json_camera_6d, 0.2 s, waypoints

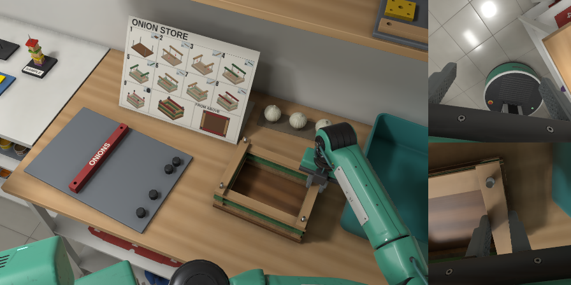R 272 115 1100, -2 58 81, 91 35 -23, 23. L -720 60 980, -2 58 81, 91 -32 25, 110. Base. Camera 1060, 2 -58 -81
{"right": {"position": [0.272, 0.115, 1.100], "rotation": [0.418, -0.733, 0.536, 0.908, 0.352, -0.226], "gripper": 0.023}, "left": {"position": [-0.720, 0.060, 0.980], "rotation": [-0.404, -0.748, 0.526, 0.914, -0.316, 0.253], "gripper": 0.110}, "base": [0.000, 0.000, 0.000]}

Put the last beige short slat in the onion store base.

{"right": {"position": [0.272, 0.119, 1.106], "rotation": [0.418, -0.733, 0.536, 0.908, 0.353, -0.226], "gripper": 0.000}, "left": {"position": [-0.720, 0.060, 0.980], "rotation": [-0.404, -0.749, 0.525, 0.914, -0.316, 0.252], "gripper": 0.110}, "base": [0.000, 0.000, 0.000]}
